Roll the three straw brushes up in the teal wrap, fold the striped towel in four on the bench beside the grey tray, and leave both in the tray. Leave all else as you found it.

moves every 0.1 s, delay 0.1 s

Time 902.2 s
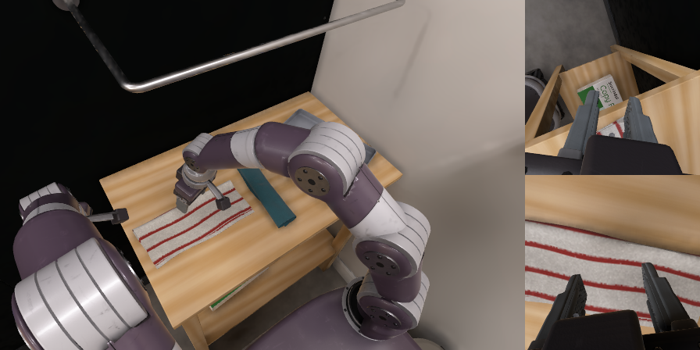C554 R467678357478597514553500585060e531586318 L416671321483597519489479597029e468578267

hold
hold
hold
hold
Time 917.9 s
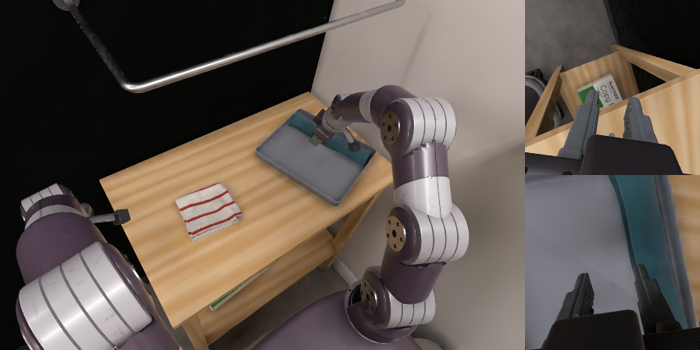C554 R552676417492590542566473570044e565584335 L416671322483597519489479597029e467579268

R459500464493507510500
R458500464492507510500
R459500464491507510500
R459500463490506509500
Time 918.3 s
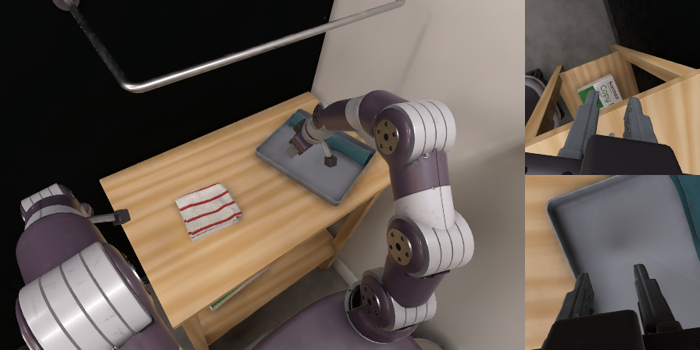C554 R533677402482592535576491564044e560581329 L416671322483597519489479597029e467579268

R459500464490506508500
R459501464490506507497
R459502464491505505500
R460505464493504504500
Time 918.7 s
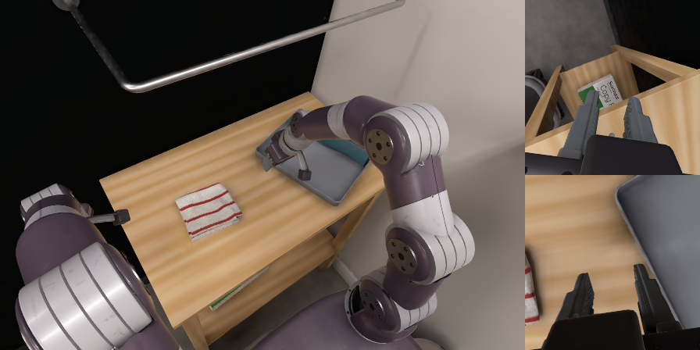C554 R515677387475594524582507557041e554580325 L416671322483597519489479597029e467579268

R461509463495502503500
R463513464496501502500
R469513469
R476511474
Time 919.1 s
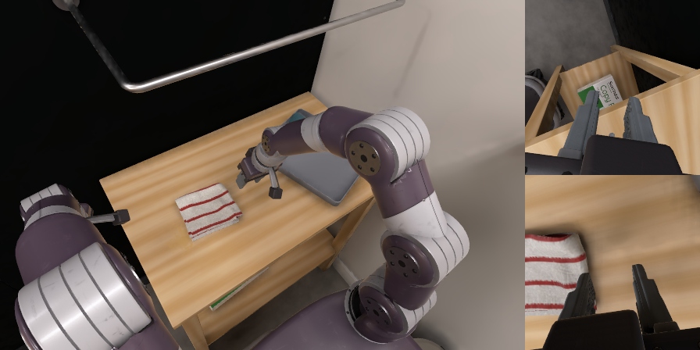C554 R499682373473595519584513553041e546581322 L416671322483597519489479597029e467579268

R487506485
hold
R500500499500500501500
hold
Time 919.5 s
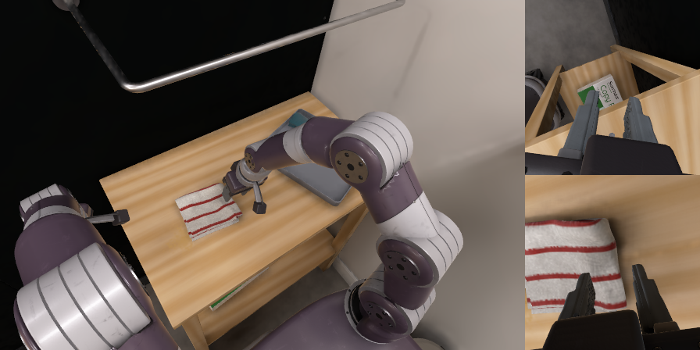C554 R493685368473594519584513553041e544582322 L416671321483597519489479597029e467579268

hold
R494506500500498500500
R488513501500497500500
R489517501
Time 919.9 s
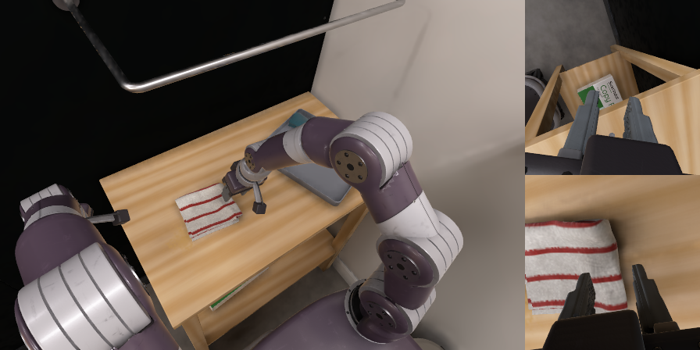C554 R491688369472594518582514555041e542584323 L416671321483597519489479597029e467579268

R493516501500499501500
R497515500500499501500
R500513499
R501508499
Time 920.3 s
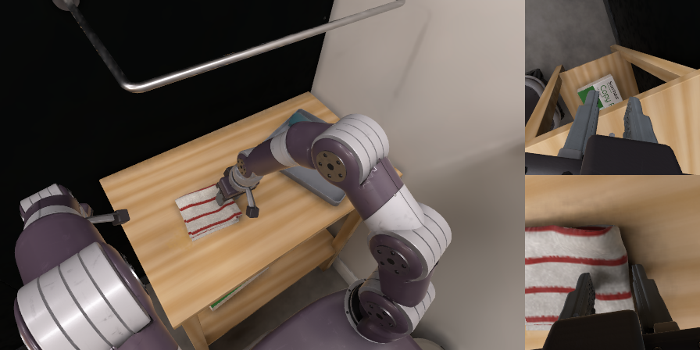C554 R489695369472594517582514556041e538589326 L416671322483597519489479597029e467579268

R501502499500500500487
R498501498
R495501496500500500486
R493501495
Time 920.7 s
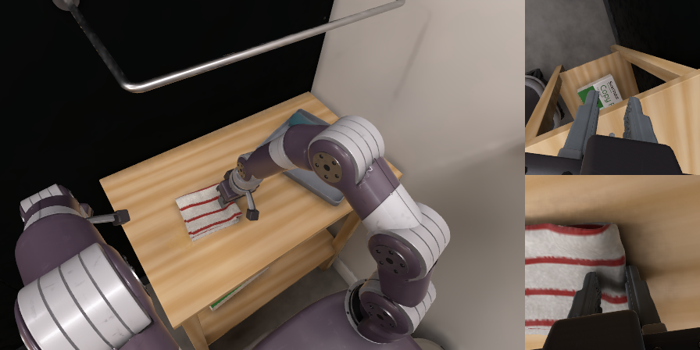C554 R488695368472594518582514556015e537589326 L416671322483597519489479597029e467579268

R493501494500500501492
R493501494500500501492
R494502494500500500495
R497502496500500500495
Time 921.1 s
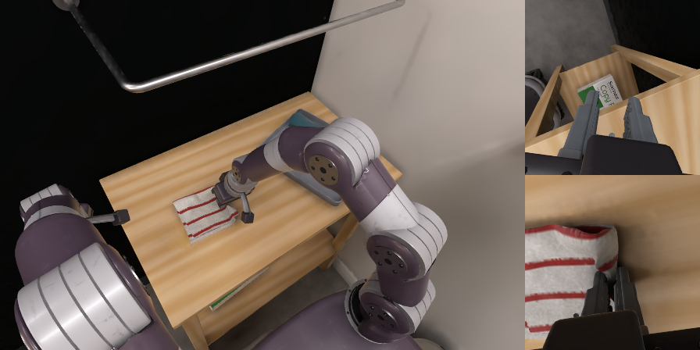C554 R485695366471594518582514556009e536589326 L416671321483597519489479597029e467579268

hold
hold
hold
R504489503501500502500
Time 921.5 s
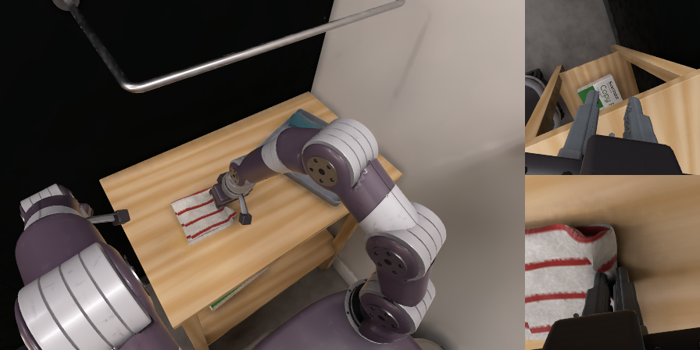C554 R484695366471594518582514556009e535589325 L416671322483597519489479597029e467579268

R507476508501501504500
R511467512502501505500
R516464513502500506500
R525467513502498504500
